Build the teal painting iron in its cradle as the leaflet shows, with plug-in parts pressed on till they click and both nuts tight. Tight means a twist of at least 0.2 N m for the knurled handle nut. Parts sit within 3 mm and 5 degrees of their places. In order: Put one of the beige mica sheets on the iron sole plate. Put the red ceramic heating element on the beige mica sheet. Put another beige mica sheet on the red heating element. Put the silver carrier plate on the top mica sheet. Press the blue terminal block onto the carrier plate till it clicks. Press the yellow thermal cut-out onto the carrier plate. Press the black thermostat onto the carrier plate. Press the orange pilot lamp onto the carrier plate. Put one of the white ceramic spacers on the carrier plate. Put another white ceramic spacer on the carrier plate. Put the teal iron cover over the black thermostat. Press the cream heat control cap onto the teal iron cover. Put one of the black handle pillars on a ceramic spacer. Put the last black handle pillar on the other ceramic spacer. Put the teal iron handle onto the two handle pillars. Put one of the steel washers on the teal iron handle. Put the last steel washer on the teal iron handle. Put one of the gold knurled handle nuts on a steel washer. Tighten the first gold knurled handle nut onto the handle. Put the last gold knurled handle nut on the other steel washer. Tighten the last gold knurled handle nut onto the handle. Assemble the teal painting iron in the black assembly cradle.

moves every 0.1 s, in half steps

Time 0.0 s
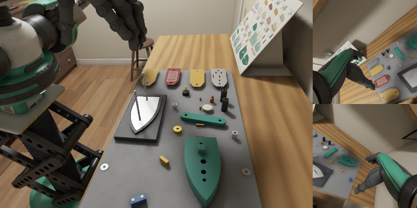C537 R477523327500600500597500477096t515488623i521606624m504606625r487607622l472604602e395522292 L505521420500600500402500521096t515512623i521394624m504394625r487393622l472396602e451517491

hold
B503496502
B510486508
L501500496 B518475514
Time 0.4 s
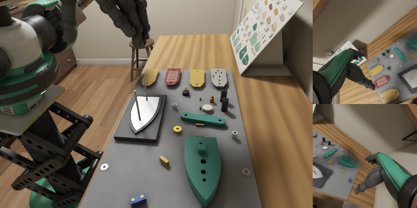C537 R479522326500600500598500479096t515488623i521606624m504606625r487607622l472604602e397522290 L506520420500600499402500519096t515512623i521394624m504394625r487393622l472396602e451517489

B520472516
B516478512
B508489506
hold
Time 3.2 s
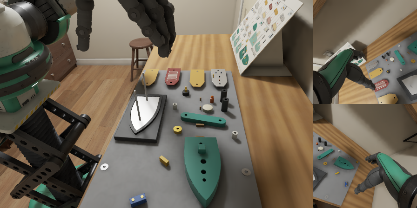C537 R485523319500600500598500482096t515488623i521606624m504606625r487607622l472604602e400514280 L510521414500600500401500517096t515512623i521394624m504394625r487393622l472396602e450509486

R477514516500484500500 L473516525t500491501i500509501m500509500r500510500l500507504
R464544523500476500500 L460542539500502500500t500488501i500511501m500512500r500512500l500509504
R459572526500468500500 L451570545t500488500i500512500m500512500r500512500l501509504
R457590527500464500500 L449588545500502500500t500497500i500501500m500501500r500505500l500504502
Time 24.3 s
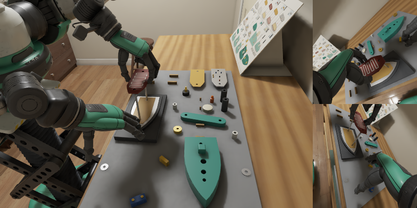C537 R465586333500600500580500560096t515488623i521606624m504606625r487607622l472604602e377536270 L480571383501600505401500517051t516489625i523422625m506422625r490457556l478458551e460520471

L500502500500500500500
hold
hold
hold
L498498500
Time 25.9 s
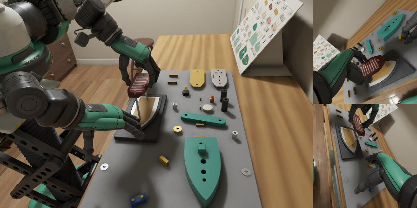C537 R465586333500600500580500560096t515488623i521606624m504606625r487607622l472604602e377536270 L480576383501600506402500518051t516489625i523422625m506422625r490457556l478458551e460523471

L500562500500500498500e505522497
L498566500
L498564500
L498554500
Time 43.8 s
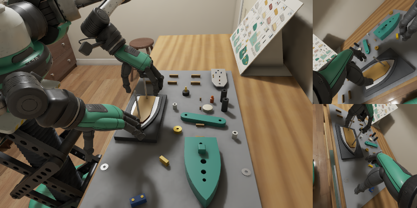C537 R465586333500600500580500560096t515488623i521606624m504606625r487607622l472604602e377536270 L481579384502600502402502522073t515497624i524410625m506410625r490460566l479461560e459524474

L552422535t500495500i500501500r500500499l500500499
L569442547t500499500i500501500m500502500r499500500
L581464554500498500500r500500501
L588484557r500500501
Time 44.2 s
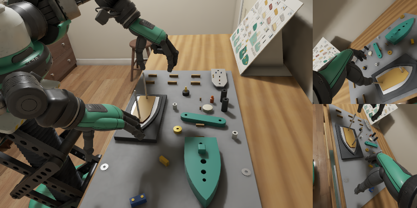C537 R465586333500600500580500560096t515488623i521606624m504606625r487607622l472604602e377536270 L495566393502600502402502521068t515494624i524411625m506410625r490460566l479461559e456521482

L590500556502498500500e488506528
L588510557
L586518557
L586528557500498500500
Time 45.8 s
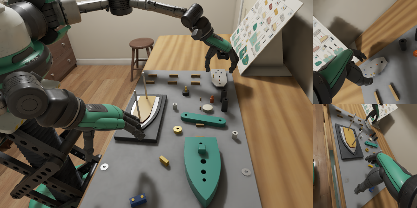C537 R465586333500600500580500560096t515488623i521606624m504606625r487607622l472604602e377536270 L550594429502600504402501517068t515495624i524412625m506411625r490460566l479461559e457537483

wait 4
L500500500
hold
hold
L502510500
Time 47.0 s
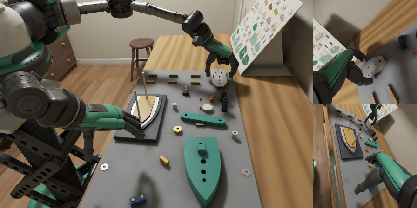C537 R465586333500600500580500560096t515488623i521606624m504606625r487607622l472604602e377536270 L551599429502600504401501517068t515495624i524412625m506411625r490460566l479461559e458540482

L500516500
L500514500
L500512500
L500508502
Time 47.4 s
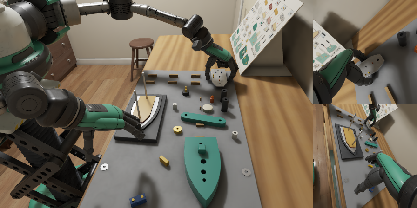C537 R465586333500600500580500560096t515488623i521606624m504606625r487607622l472604602e377536270 L551602429502600504401501517069t515495624i524412625m506411625r490460566l479461559e458541481

hold
hold
L498500500e502492500
L498494500
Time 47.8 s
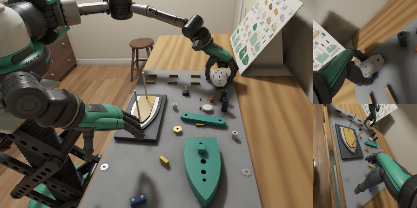C537 R465586333500600500580500560096t515488623i521606624m504606625r487607622l472604602e377536270 L551602429502600504401501517068t515495624i524412625m506411625r490460566l479461559e458540481

L500490500
L500488502
hold
L500496500
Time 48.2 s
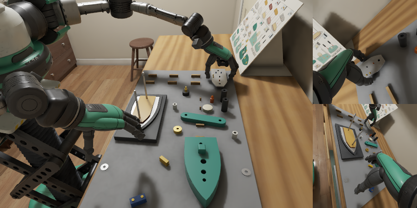C537 R465586333500600500580500560096t515488623i521606624m504606625r487607622l472604602e377536270 L551600429502600504401501517068t515495624i524412625m506411625r490460566l479461559e458539482

hold
hold
Lt500495500i500505500m500505500
hold
Lt500495500i500505500m500505500
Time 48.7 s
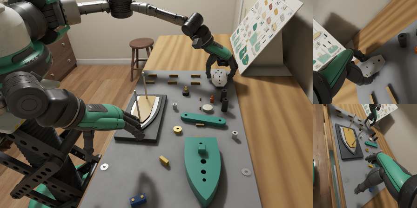C537 R465586333500600500580500560096t515488623i521606624m504606625r487607622l472604602e377536270 L551600429502600504401501517060t515491624i524416625m506415625r490460566l479461559e458539481

Lt500495500i500505500m500505500
Li500505500m500505500
Lt500496500i500505500m500505500
Lt500501500i500501500m500505500
Lt500497500i500501500m500501500r500500499
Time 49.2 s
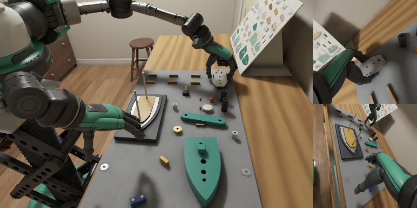C537 R465586333500600500580500560096t515488623i521606624m504606625r487607622l472604602e377536270 L551600429502600504401501517054t515489624i524420625m506420625r490460566l479461559e458539481

Lt500492500i500503500m500502500r500500498l500500499
Lt501486499i499505499m500503499r500500497l500500497
L498490500m500504499r500500497l501500497
L498474500i499507500m500506499r500500497
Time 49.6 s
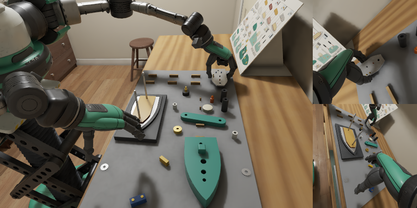C537 R465586333500600500580500560096t515488623i521606624m504606625r487607622l472604602e377536270 L551599429502600504401501517052t515487625i523420625m506420625r490460563l479461557e458539482

L487456491i500507500r500500497l501499498
L466444477r500500497l501500498
L446440464r500500497l500500498
L432444457r500500497l500500498
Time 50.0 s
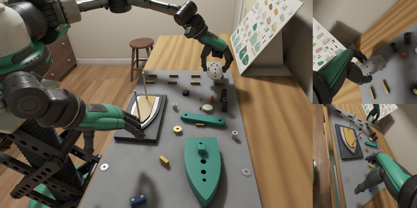C537 R465586333500600500580500560096t515488623i521606624m504606625r487607622l472604602e377536270 L543588424503600504402502517051t515487625i524420626m506420625r490460560l479460554e456535485

L425452452e491470514
L420456451r500499498l500499498
L418458450
L417460448
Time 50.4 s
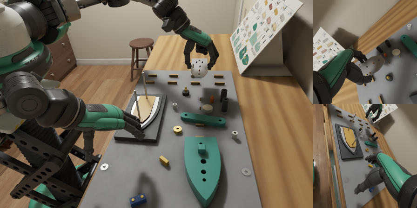C537 R465586333500600500580500560096t515488623i521606624m504606625r487607622l472604602e377536270 L526579414503600504401502517051t515487625i524420626m506420625r490459558l479459552e454530488

L417462448t500488499r500499499l500499499
L417464446
L417464446e504474485
L417468446r499499499e507472478
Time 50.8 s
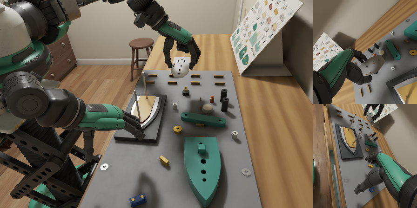C537 R465586333500600500580500560096t515488623i521606624m504606625r487607622l472604602e377536270 L510572403503600504401502517051t515487625i524420626m506420625r490459557l478458551e454526487

L415470447e509476471
L415472447e510476467
L415474447500500502500
L415480447
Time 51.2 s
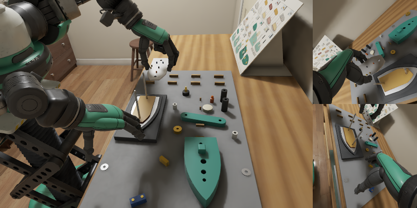C537 R465586333500600500580500560096t515488623i521606624m504606625r487607622l472604602e377536270 L492567392503600504401502517051t515487625i524420626m506420625r490458556l478458551e456521480

L424486451
L436498458
L454510472
L476520485
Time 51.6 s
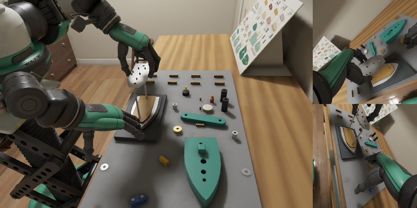C537 R465586333500600500580500560096t515488623i521606624m504606625r487607622l472604602e377536270 L480567384502600504401502517051t515487625i524420626m506420625r490458556l478458551e459519472

L493518498
L500510500
hold
hold
hold
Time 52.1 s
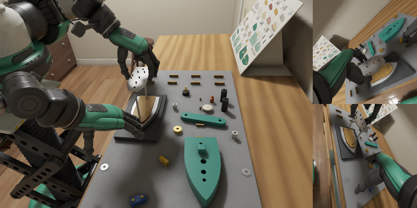C537 R465586333500600500580500560096t515488623i521606624m504606625r487607622l472604602e377536270 L480569384502600504401501517051t515487625i524420626m506420625r490458556l478458551e459520472

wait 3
L498502500
L496506501
L498508500
L498508500t502488499r500499499
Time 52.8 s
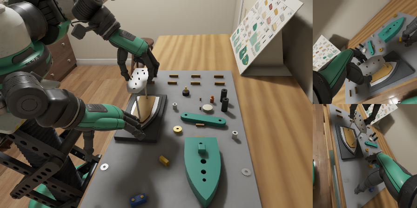C537 R465586333500600500580500560096t515488623i521606624m504606625r487607622l472604602e377536270 L480571384502600504401501517051t515487625i524420626m506420625r490458556l478458551e459521472

L500506500
L498506500
hold
hold
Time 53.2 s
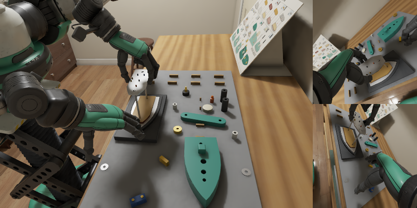C537 R465586333500600500580500560096t515488623i521606624m504606625r487607622l472604602e377536270 L479572384502600504401501517051t516487625i524420626m506420625r490457556l478458551e460521472

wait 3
L500498502
L500496502
L500498500e498492500
L500500500
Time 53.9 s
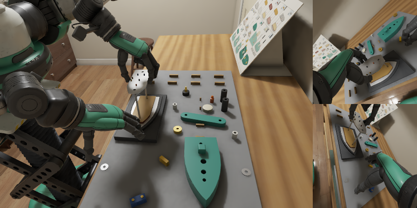C537 R465586333500600500580500560096t515488623i521606624m504606625r487607622l472604602e377536270 L480572384502600504401501517051t516487625i524420626m506421625r490457556l478458551e459521472

Lt500488499
hold
hold
hold
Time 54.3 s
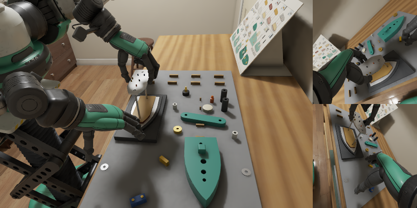C537 R465586333500600500580500560096t515488623i521606624m504606625r487607622l472604602e377536270 L480572384502600504401501517051t516487625i524420626m506421625r490457556l478458551e459520472

hold
L500514500498500499500
L500534500498502499500
L500552500498502500500
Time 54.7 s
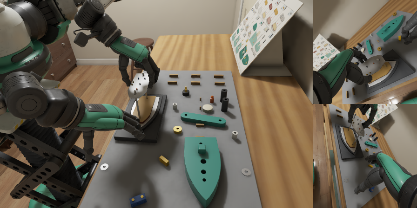C537 R465586333500600500580500560096t515488623i521606624m504606625r487607622l472604602e377536270 L480576384503600503402502518051t516487625i524420626m506421625r490457556l478458551e460522472

L500562502
L498566500
L498566500e505522497
L498556500
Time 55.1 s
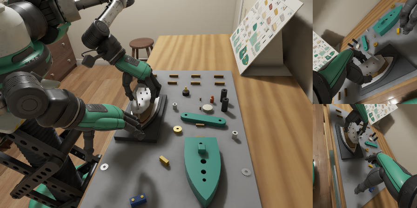C537 R465586333500600500580500560096t515488623i521606624m504606625r487607622l472604602e377536270 L480590384502600503402502518051t516487625i524420626m506421625r490457556l478458551e461528472

L500544500
L500530500
L498520500
hold
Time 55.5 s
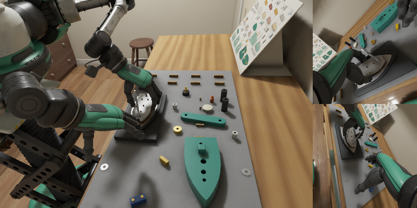C537 R465586333500600500580500560096t515488623i521606624m504606625r487607622l472604602e377536270 L480595384502600504402502518051t515487625i524421626m506421625r490457556l478458551e461531470

L499508502
hold
hold
hold
Ri499500500m500493500r500499500
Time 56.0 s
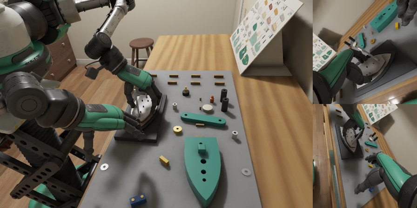C537 R465586333500600500580500560096t515488623i521606624m504606625r487607622l472604602e377536270 L480596384502600504402502518051t515487625i524421626m506421625r490457556l478458551e462531470

Ri497500500m500467494r500480501l501492504
Ri495500500m501444473r501448487l503463506
Ri495500500m502448457r502437457l507439486
Rm502471460r502457447l506445457
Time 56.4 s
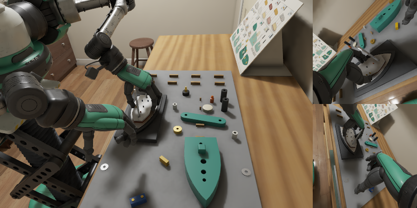C537 R465586333500600500580500560075t515488623i517605624m505552601r488555608l474566608e377536270 L480596384502600504402502518051t515487625i524421626m506421625r490457556l478458551e462531470

Rm501491477r502485460l505473453
Rm501498491r501498486
Rm500500495r500500498l500501493
Rt500501500i500496501m500500496r500500497l500500497 Lt501489499i499506499m500505499
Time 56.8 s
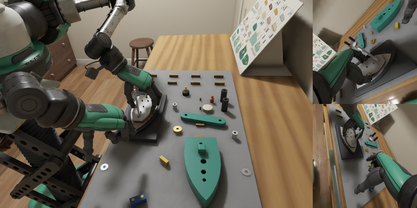C537 R465586333500600500580500560071t515488623i515605624m506543577r490539570l479539561e377536270 L480596384502600504402502518051t515487625i524421626m506421625r490457556l478458551e462531470

R503494497500502500500t500506502i500488502 Lt500495500i500503500m500502500
R506488490502504500500t500512501i500483501 Lt500501500i500499500m500499500
R514488480502508501500t500515501i500486501 Lt500501500
R519490469503510503500i500489500 Lt500502500i500498500m500498500
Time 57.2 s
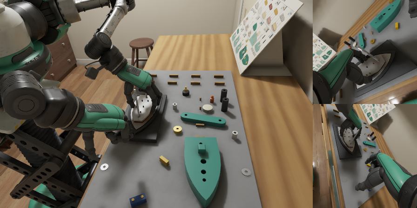C537 R467584331500600501582500558052t515499625i515589625m506543574r490540566l479539560e377536270 L480596384502600504402502518054t515489625i524419626m506419626r490457556l478458551e462531470

R527496458503514503500t500510500i500488500 L499484502t500502500i500498500m500498500
R531502449505516503500t500512500i500490500 L499462504t500504500i500496500m500496500
R532508447505518503500t500512500i500496500 L501434506498502499500t500503500i500496500m500496500r500502504l501502502
R532512447505518503500t500501500i500498500 L501416506498504500500r500501504l501503503e489458521
